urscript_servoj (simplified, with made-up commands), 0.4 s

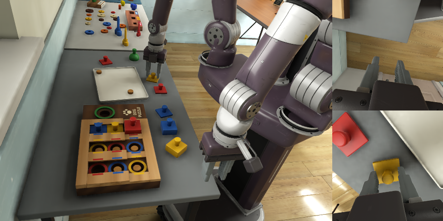R joints 66 14 47 108 1 11 -114, 173 -443 30, 0 1 -100, 73 -68 -1, 40. L joints 0 6 32 117 1 25 -109, 347 188 122, 0 0 -100, -95 32 0, 33. Torso joints 640. Base. Camera 701 445 603, -46 -65 -60, -86 50 12
right: servoj([1.1541, 0.2454, 0.8207, 1.8845, 0.0113, 0.1999, -1.9898])
right: rq_move(147)
left: servoj([0.0019, 0.1023, 0.5538, 2.0461, 0.0103, 0.4413, -1.9048])
left: rq_move(165)
set_torso([0.640])
set_base([0.000, 0.000, 0.0000])

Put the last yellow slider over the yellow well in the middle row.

right: servoj([1.1543, 0.2487, 0.8210, 1.8820, 0.0102, 0.2001, -1.9888])
right: rq_move(229)
